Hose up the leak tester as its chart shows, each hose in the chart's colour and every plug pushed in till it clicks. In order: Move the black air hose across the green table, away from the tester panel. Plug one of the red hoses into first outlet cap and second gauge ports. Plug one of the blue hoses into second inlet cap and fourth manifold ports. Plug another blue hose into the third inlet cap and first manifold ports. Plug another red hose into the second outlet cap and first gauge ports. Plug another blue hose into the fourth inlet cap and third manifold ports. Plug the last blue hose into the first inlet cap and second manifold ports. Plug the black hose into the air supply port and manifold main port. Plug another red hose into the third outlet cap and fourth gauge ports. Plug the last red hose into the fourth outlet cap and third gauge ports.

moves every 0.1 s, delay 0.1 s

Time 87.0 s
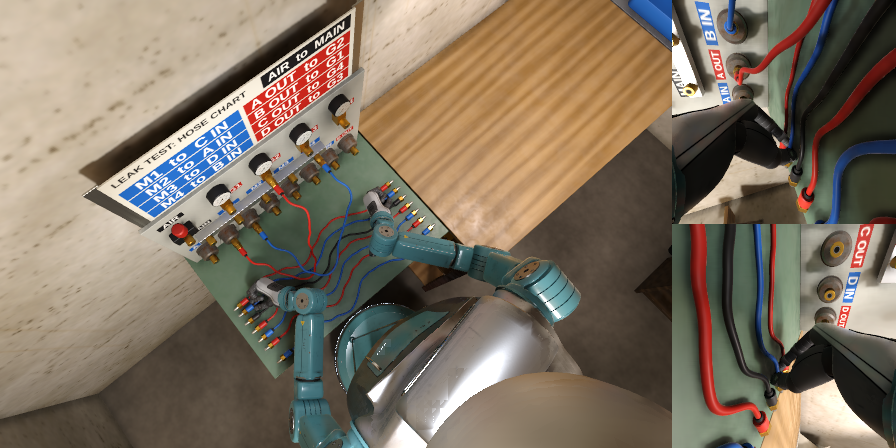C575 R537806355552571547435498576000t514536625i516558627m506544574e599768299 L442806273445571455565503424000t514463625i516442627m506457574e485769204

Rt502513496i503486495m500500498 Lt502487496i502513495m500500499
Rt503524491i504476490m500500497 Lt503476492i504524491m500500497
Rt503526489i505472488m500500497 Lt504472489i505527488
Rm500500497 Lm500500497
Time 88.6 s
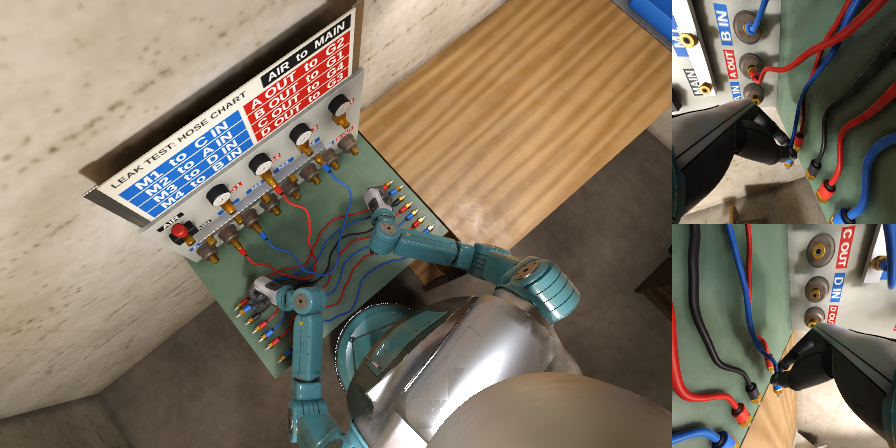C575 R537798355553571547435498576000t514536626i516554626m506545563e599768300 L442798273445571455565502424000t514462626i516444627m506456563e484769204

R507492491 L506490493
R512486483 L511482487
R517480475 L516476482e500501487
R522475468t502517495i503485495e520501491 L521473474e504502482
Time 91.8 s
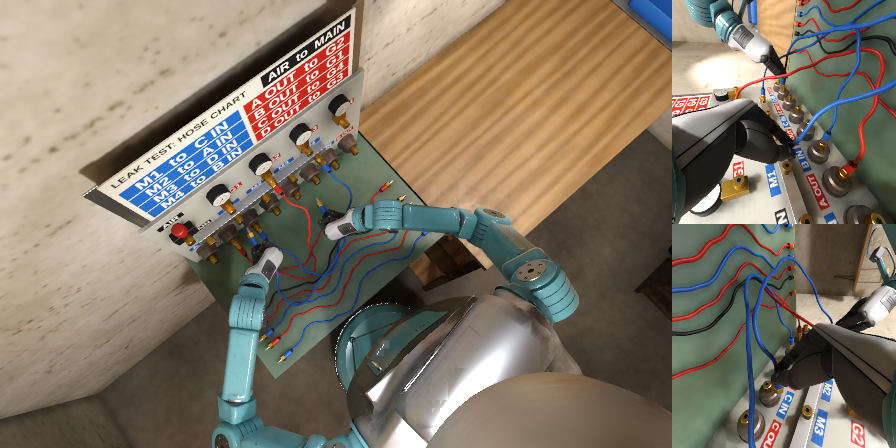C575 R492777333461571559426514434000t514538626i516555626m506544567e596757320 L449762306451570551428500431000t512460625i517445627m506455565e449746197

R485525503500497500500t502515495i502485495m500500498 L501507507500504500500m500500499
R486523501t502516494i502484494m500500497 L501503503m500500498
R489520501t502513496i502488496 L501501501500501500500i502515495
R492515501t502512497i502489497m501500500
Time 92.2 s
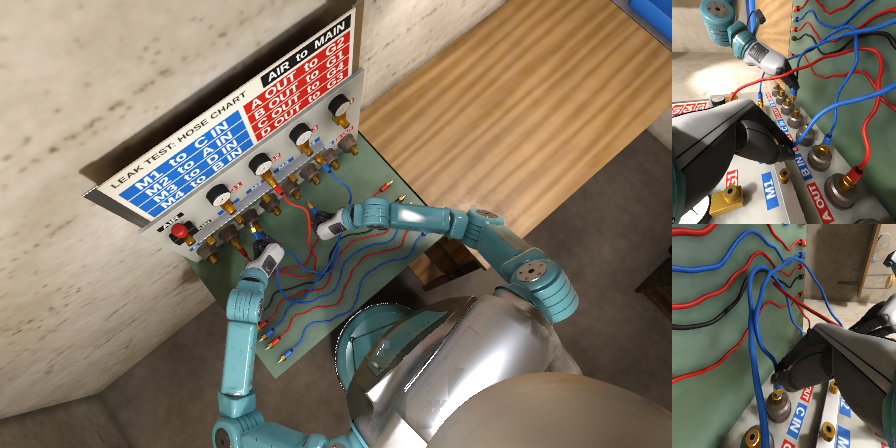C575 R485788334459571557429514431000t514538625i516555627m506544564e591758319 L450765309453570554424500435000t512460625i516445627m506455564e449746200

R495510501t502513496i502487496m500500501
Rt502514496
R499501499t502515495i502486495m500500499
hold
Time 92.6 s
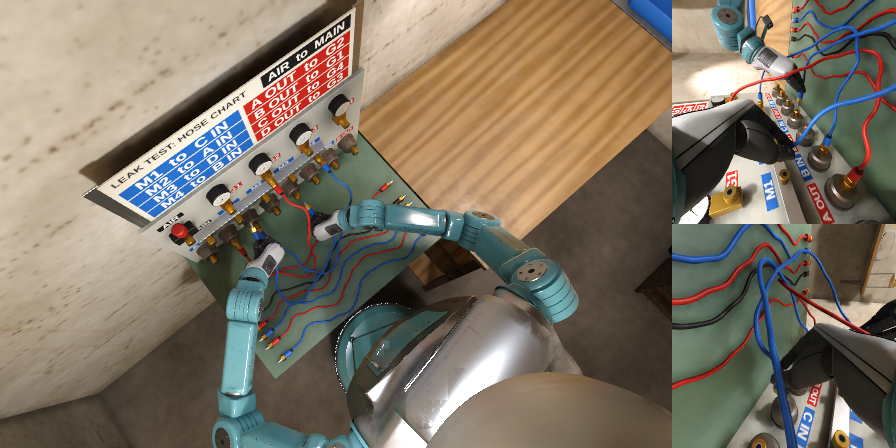C575 R484791334458571557429514431000t514537626i516555626m506544565e590758319 L450765309453570554424500435000t512460625i516445627m506455564e449746200

hold
hold
R498499501t502515495i503484495m500501499 L497500501496495497500
R495498503 L494499501492491493500
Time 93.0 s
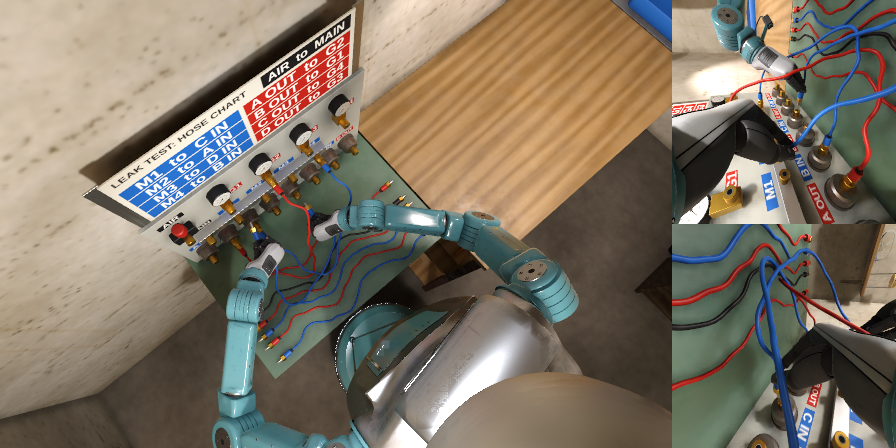C575 R484791334458571557429514431000t514538625i516556627m507544564e590758318 L450765309453571553425500434000t512460625i516445627m506455564e449746200

R493498503 L493499502490490492500
R493498503 L493500501491490493500
R495498503 L496500501495493495500
R497499503 L498499500498497498500
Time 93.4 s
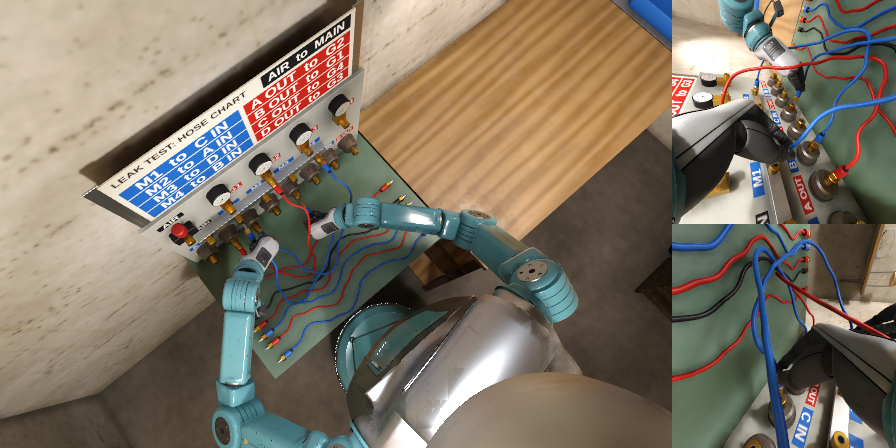C575 R481790335458571557429514431000t515538626i517555627m507545563e587757319 L447765309455582537435499424000t512460625i516445627m506455564e449745206

R498500503
R498500504
R499499505
R501499506
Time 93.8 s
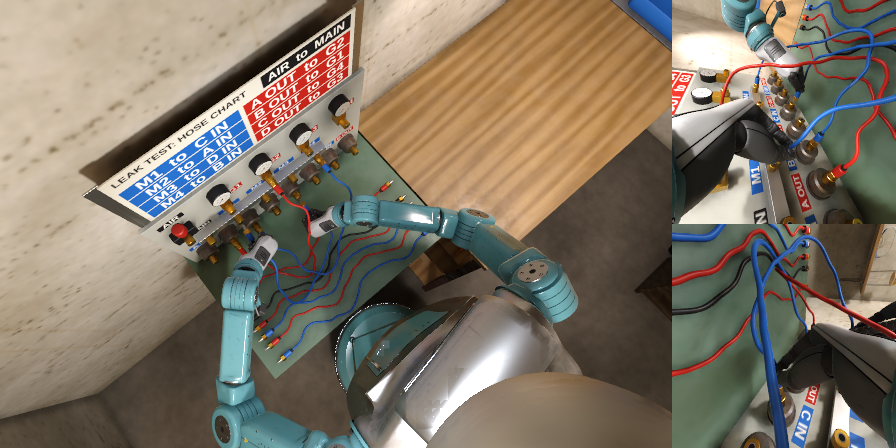C575 R480790336459571557429514431000t515538626i517555627m507545563e586757320 L447765309456582535436498423000t512460625i516445627m506455564e449744207

R501499506t502518494i502483494
Rt501516495i501485495
Ri501484494m500499501
Rt501518494i501483494
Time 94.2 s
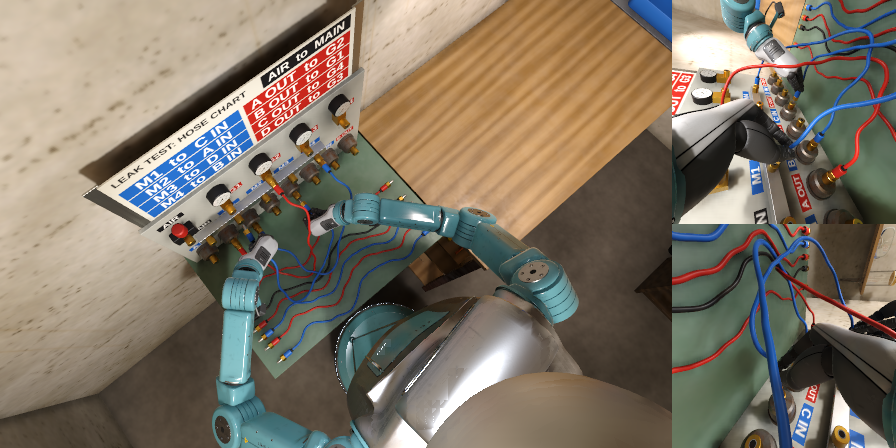C575 R481790337458571557429514431000t515537626i518555627m507545563e586756320 L447765308456582536436498423000t512460625i516445627m506455564e449744207

Rt502519493i502482493m500499502
Rt502520493i503481493
Rt502517494i502484494 L499501501
Rt502518494i503483494m500500501
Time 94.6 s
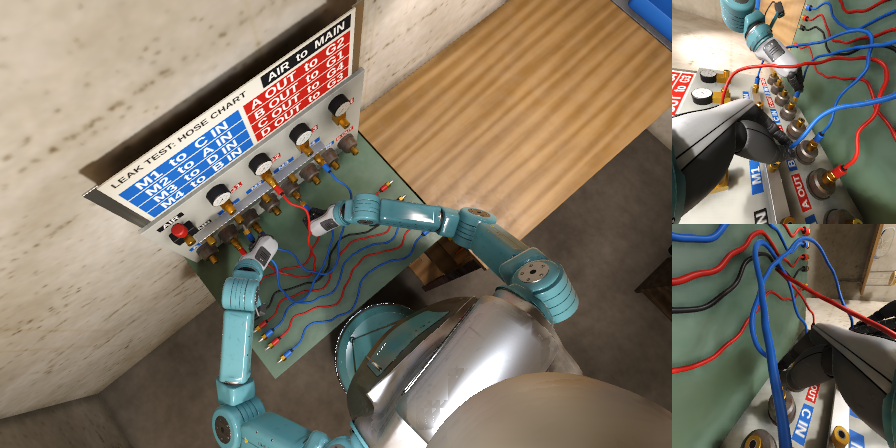C575 R481789337458571557429514431000t516538625i520555627m507544565e586756320 L447765308456582536436498423000t512460625i516445627m506455564e449744207

Rt500512496i496488496m500500502 L500501501
hold
Rt501511497i499489496m500500503
Rt502513496i501487496
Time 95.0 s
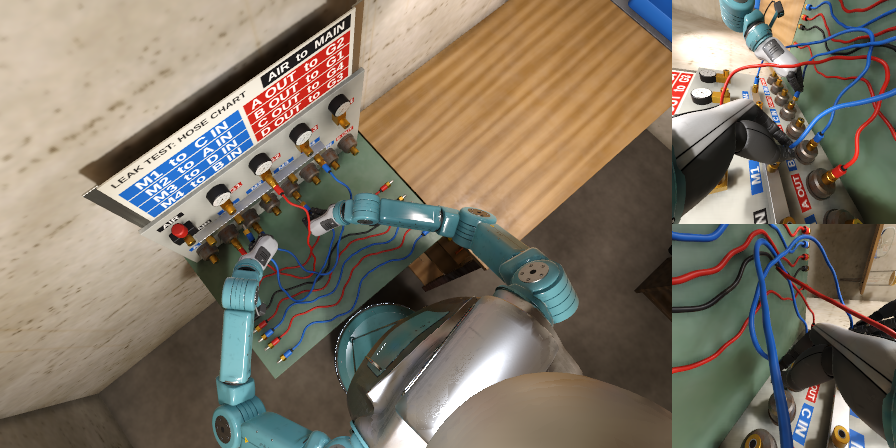C575 R481790337459571557429514431000t514537625i517555627m506544567e586756320 L447765309456582536436498423000t512460625i516445627m506455564e449744207

hold
R502500500t502515495i502485495 L499501501
R506500495t502517495i502484495m500500499 L499503502
R507500493e507505495 L499503503
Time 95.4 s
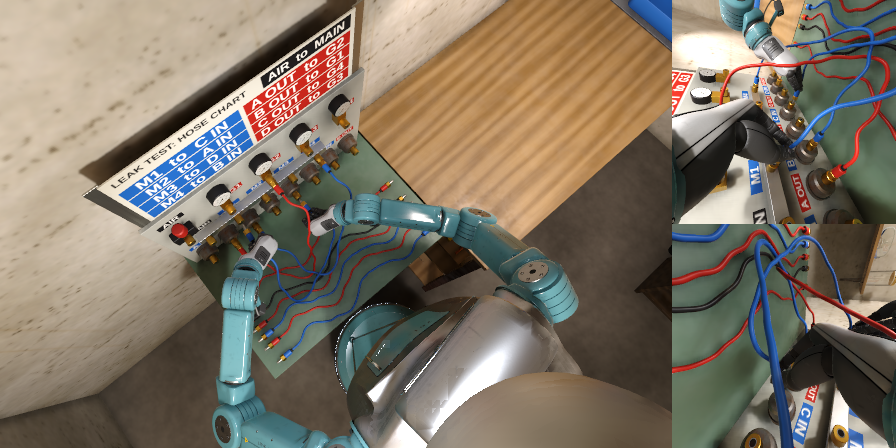C575 R482789337458571557429514431000t514537626i516554626m506544569e587756320 L446766309456582535436498423000t512460625i516445627m506455564e449744207

R505500495t502519494i503483494m500500498e504504496 L498501503
R501500498t502514496i502489497m500500497 L498500503
Rt502513496i502490497m500500498 L497500504
L498498504
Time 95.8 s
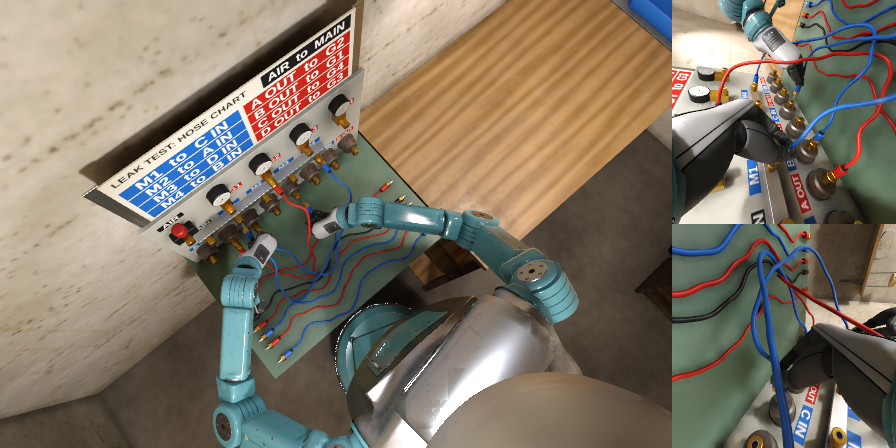C575 R483790335458571557429514431000t514537626i517553626m507544566e589758319 L446767310456582535436498423000t512460625i516445627m506455564e449744208

Rm500500501 L500497503
L501496503
L502494504
L502495503t504484495i502516495m500499499
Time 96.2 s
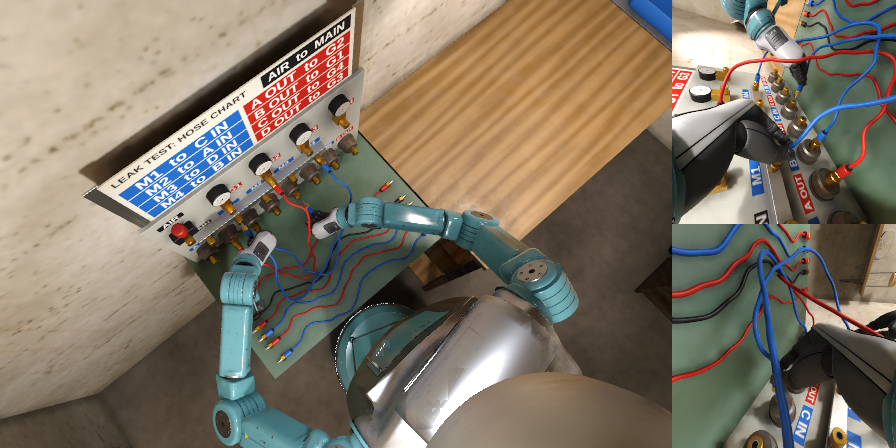C575 R483789335458571557429514431000t514537626i517554626m507544567e589758319 L446765312456582535436498423000t512461625i517445626m506455564e449744210

L501497502t505482493i503518493
Lt505480492i503520492
Lt505477491i503522491
Lt503478492i500518492
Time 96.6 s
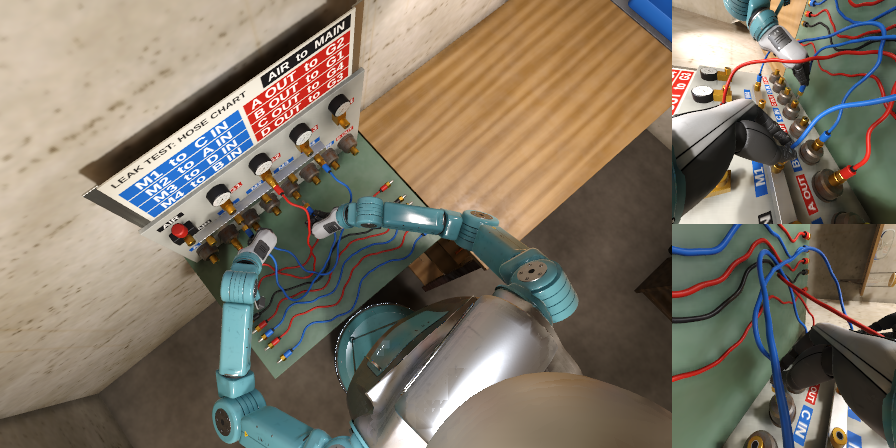C575 R483790335458571557429514431000t514537626i517554626m506544567e589758319 L446764312456582535436498423000t514462625i520447626m506454563e449744211

Lt503476491i501520491
Lt504475490i503524489
R500500500 Lt505473489i504526488
L499500501
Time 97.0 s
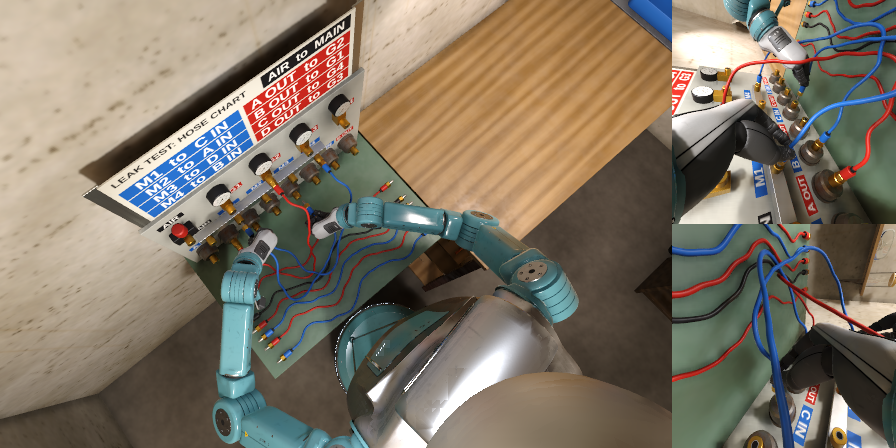C575 R483789335458571557429514431000t514537626i517554626m506544567e589758319 L446764312456582535436498423000t512460625i516446626m506454563e449744210

R497498501 L498500502
R494496502 L496500504
R494497503 L495500505
R496499503 L494499506
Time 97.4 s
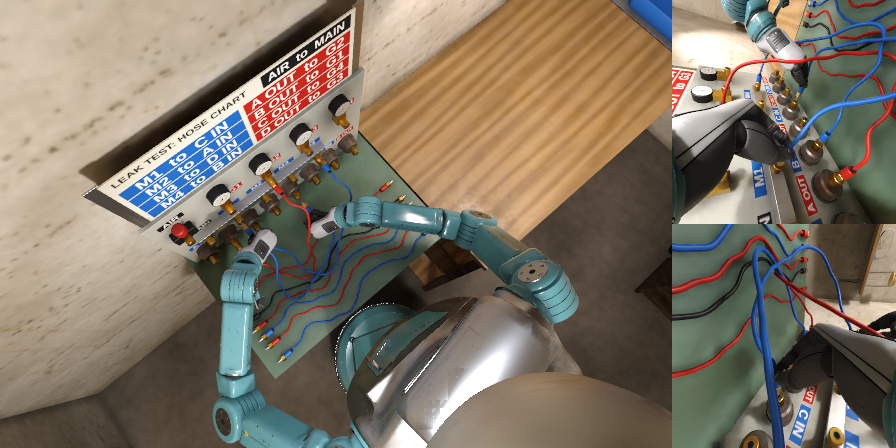C575 R482788336458571557429514431000t514537626i517554626m506544567e587757319 L446764312456583535436498423000t512460625i516446626m506454563e449744211

R497500504 L493499507
R497501504 L494500506
R498502504 L494499505
R498503504
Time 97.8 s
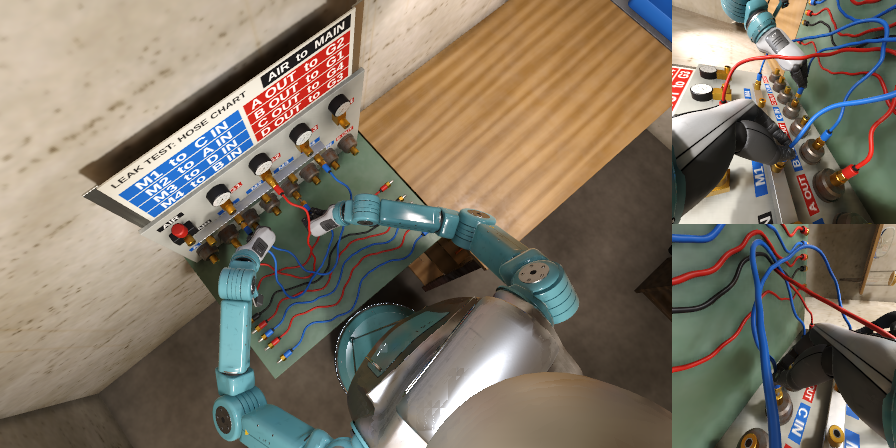C575 R481788337458571557429514431000t514537626i517554626m506544567e586757320 L445764313456583535436498423000t512460625i516446626m506454563e449743212

hold
R499501502
hold
hold
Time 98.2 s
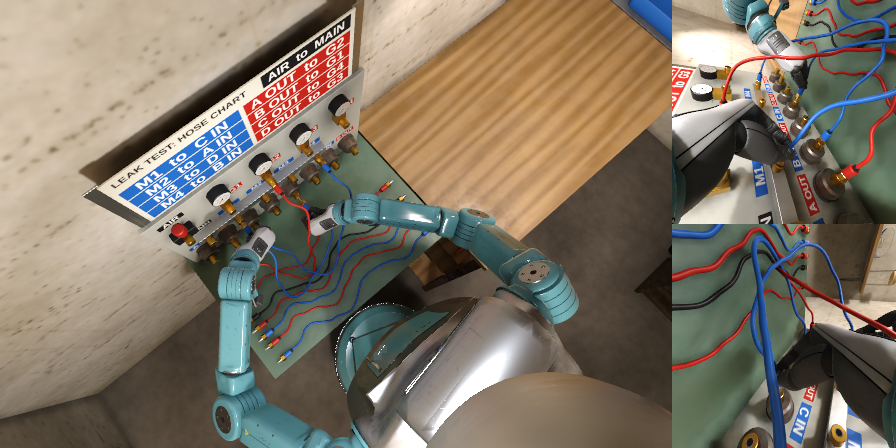C575 R480789337458571557429514431000t514537626i517554626m506544567e586757320 L445764313456583535436498424000t512460625i516446626m506454563e449743212

hold
hold
R498502502
R498502503
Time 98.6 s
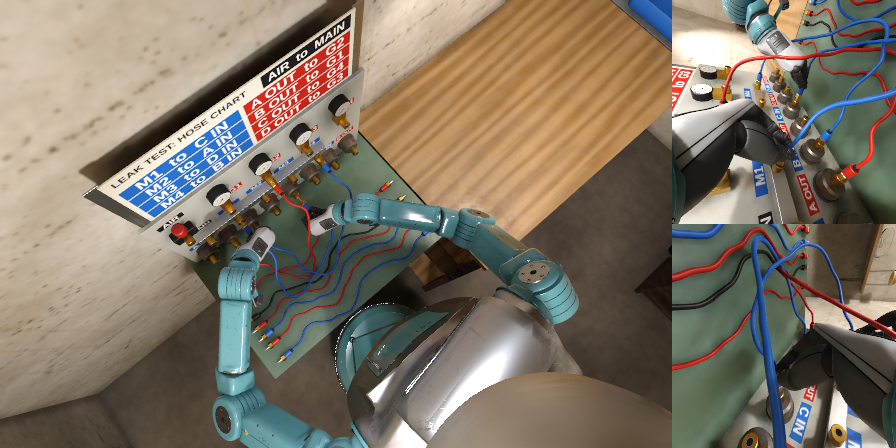C575 R481789337458571557429514431000t514537626i517554626m506544567e586757320 L445764313456583535436498424000t512460625i516446626m506454563e449743212

hold
hold
R498501504m500500501 L492500507t506470487i506530486
R497501505m500500502 L489500509t506469486i506531485
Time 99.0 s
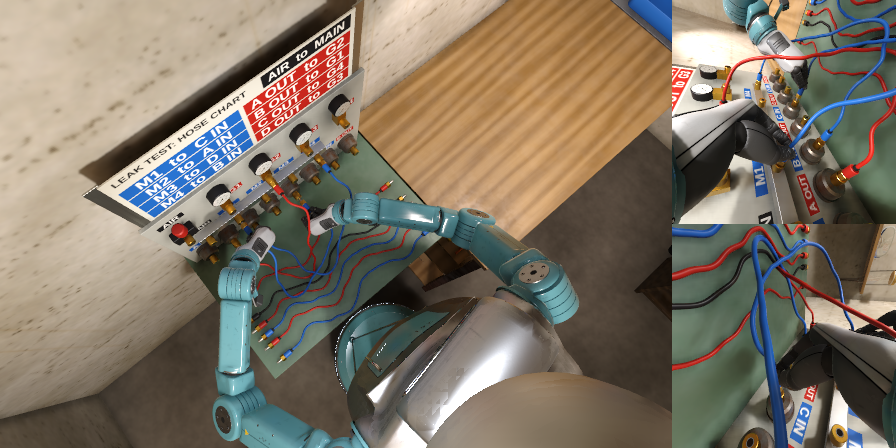C575 R480789338458571557429514431000t514537626i517554626m506544567e586757320 L445764313456583535436498424000t513460625i516446626m506454563e449743212

R496501506 L486499512
R495502508m500500502 L483498514
R494502509 L483499513
R493502510t501515496i501488496 L481499514
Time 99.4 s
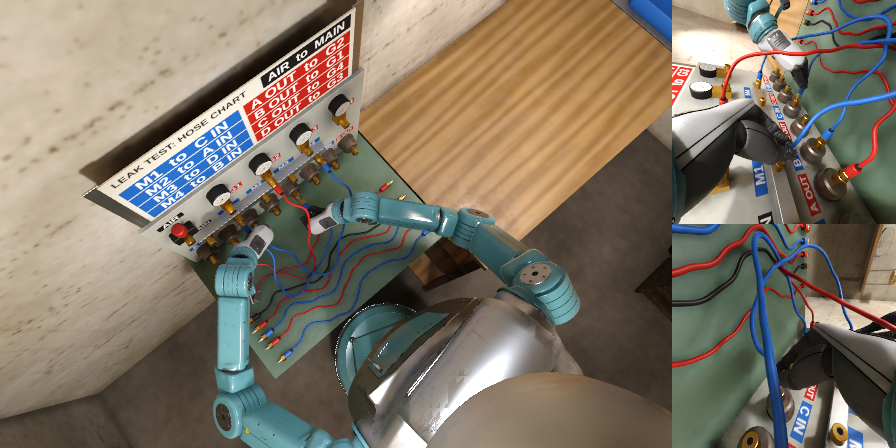C575 R480789338458571557429514431000t515536626i517554626m506544569e585756320 L444764315457584535435498424000t514461625i517447626m506454563e449742214

Rt501513496i501490497 L481499514
R496501507 L483498511
Rt500514495i501489496
hold
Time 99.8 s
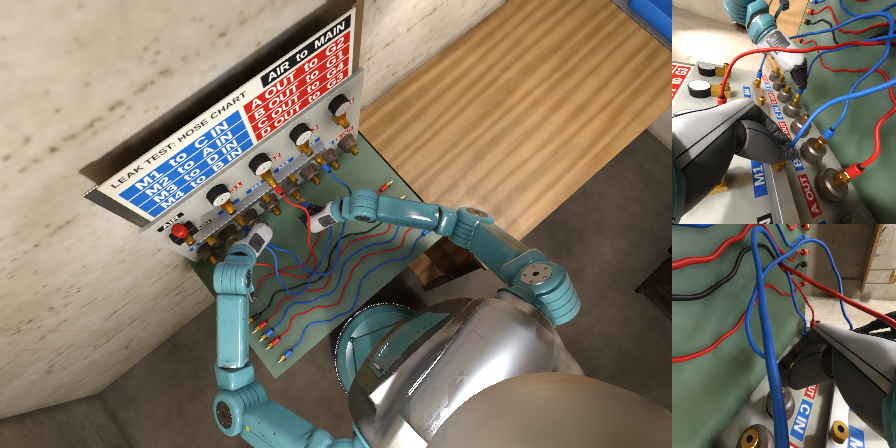C575 R479789339458571557429514431000t516536626i517553626m506544569e584756321 L444765316458584535435498424000t516463626i517448626m506454563e449742215

Rt500514496 L484496509t503462482i506532482
R498501503t500508497i501494498m500500501 L490497505t503459479i506535479
R500500501t500499498i500504499m500499503 L496498501t504458479i507536479
Rt499492499i499510499m500500505 L499498499
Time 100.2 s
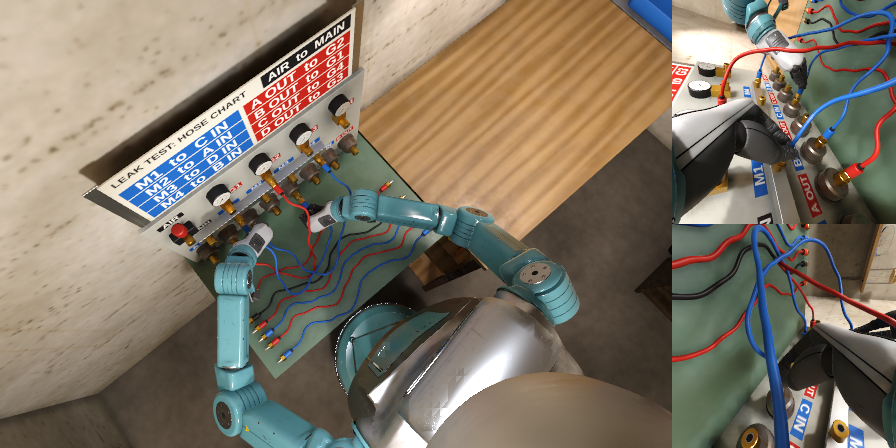C575 R479789340458571557429514431000t516536626i516555626m506544570e584756321 L444765316457583535435498424000t516462626i517448626m506454563e449742215

R500501500t499491499i499511499m500500504 L500498498t504459479i506535479
R501502498499503499500t499491500i499511500 Lt503470486i505525487m500501502
R503503497499506499500t500496500i500505500 L499498500t501492495i501505496m500502507
R502502498499505499500t500499500i500501500 Lt500508498i499489499m500501507
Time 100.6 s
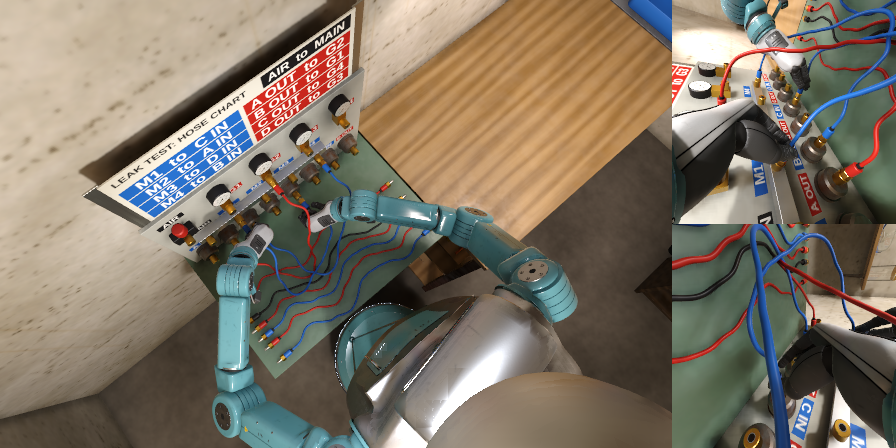C575 R480789340461572558427514433012t515528624i515566625m507544574e584756320 L444765315456583535436498423000t515461626i517447626m506455564e449743213

R501501499t500501500 Lt500511499i498487499m500502508
Lt500512500i498487500
Lt500507500i498490500
L500501500t500502500i499498500m500499502
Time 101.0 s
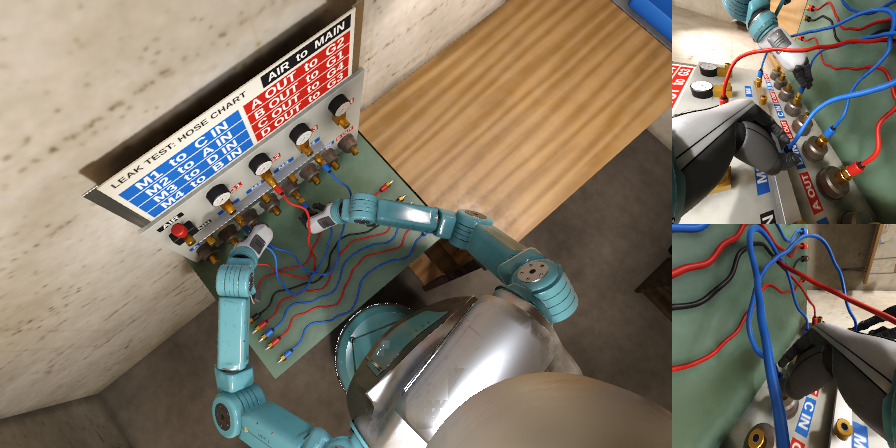C575 R480790339463572558425514435012t515528624i515566625m507544574e584757319 L444764315456582536436499423011t515472624i515435625m506457573e449743213

Lt500499500i500501500
Li500503501
hold
R500500499 L501500499
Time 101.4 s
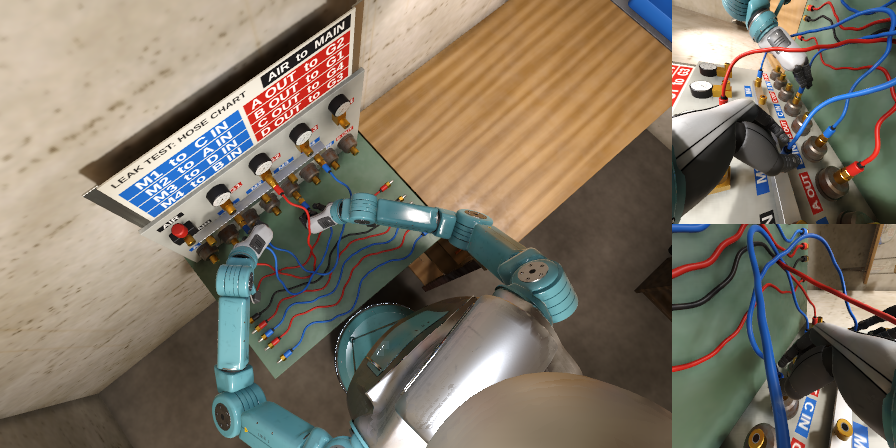C575 R480790339463572558425514435011t515528624i515566625m507544574e584757319 L443764315456582536436498423012t515472624i515434625m507457574e449743213

R501499499
R501499499
hold
hold
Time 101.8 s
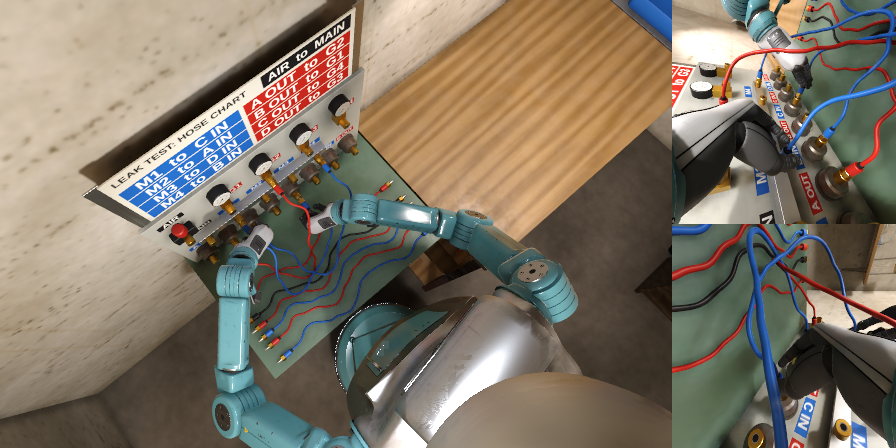C575 R480789339463572558425514435011t515528624i515566625m507544574e585757319 L444764315456582536436498423011t515472624i515435626m507456574e449743213

R499500501t500505500i500496500
hold
R498500501i500496500
Rt500504500i500495500
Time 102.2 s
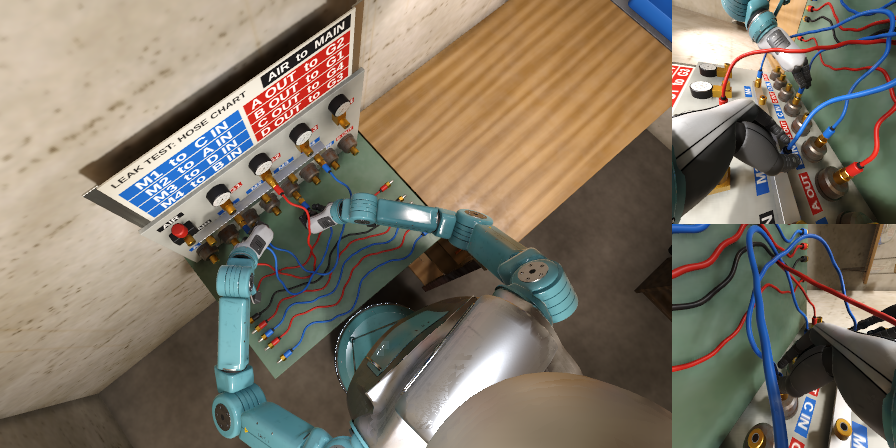C575 R480790339463572558425514435006t515532624i516563625m507544574e584757319 L444764315456582535436498423011t515472624i515435626m507456574e449743213

R499500501t500504500
Rt500504500i500495500
Rt500504500i501495500
Rt500504500i501495500
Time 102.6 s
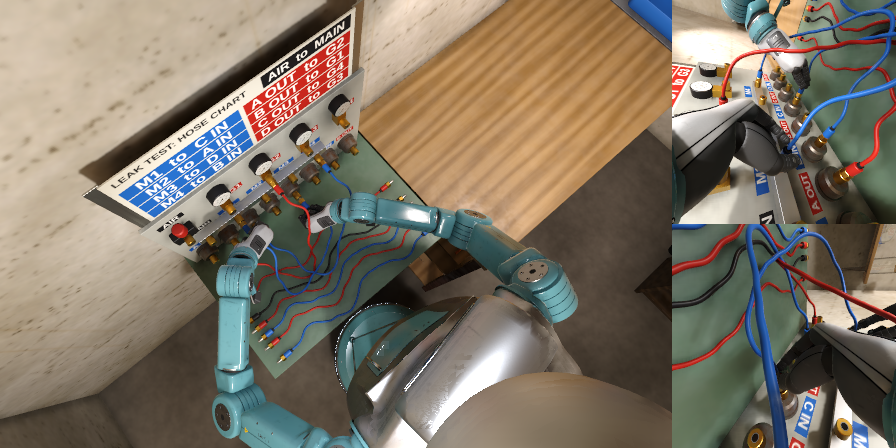C575 R480790339463572558425514435000t515536624i516558626m507544574e584757319 L444764315456582535436498423011t515472624i515435626m507456574e449743213

R499500500t500501500i500499500
R498499501t501515495i502485494m500500498
R496498504t503528488i505472487m500500497
R495498507t504536482i507466481
